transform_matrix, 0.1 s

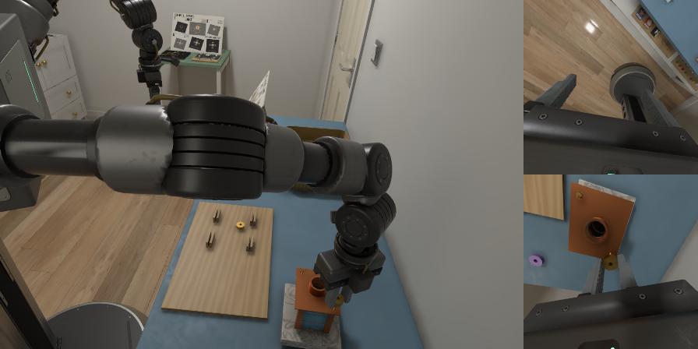R 621 -471 144, 1 0 -100, 100 -4 0, 24. L 413 364 232, 0 0 -100, 0 -100 0, 110. Base. Camera 307 -737 667, 36 74 -56, 92 -40 7
right matrix: 0.040 0.999 0.005 0.621 0.999 -0.040 0.004 -0.471 0.004 0.005 -1.000 0.144; gripper: 0.024
left matrix: 1.000 0.000 0.000 0.413 0.000 -1.000 -0.001 0.364 0.000 0.001 -1.000 0.232; gripper: 0.110
base: 0.000 0.000 0.000

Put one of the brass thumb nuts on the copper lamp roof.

right matrix: 0.041 0.999 0.004 0.621 0.999 -0.041 0.004 -0.470 0.004 0.004 -1.000 0.139; gripper: 0.015
